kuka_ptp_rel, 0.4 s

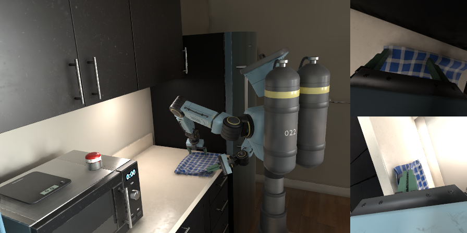R joints 72 -13 -125 102 -25 -50 -145, 227 280 946, 27 92 -28, 34 18 92, 3. L joints -67 145 27 98 -82 13 14, 525 231 931, 37 -30 -88, -63 -77 0, 100. Torso joints 353. Camera -1141 861 1678, 93 -27 -26, -30 -95 -7

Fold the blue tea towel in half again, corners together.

R: PTP_REL {A1 -0.78, A2 0.86, A3 1.42, A4 -0.24, A5 0.30, A6 3.08, A7 2.66}
R: GRIP(0.2)
L: PTP_REL {A1 1.18, A2 -0.77, A3 0.51, A4 0.78, A5 0.95, A6 1.25, A7 -1.04}
